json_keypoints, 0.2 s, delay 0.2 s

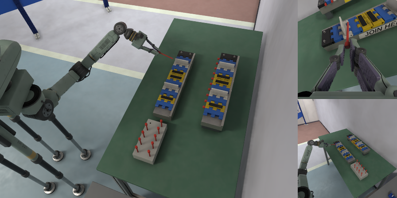R 803 411 111, 81 -30 -50, -50 -80 -33, 11. Base. Camera 874 -586 1035, -9 58 -81, 100 3 -9
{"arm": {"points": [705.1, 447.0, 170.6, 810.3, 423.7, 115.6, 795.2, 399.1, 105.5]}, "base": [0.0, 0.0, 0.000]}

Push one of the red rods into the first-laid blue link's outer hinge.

{"arm": {"points": [704.4, 505.3, 103.1, 811.3, 481.8, 52.1, 801.9, 456.5, 51.1]}}
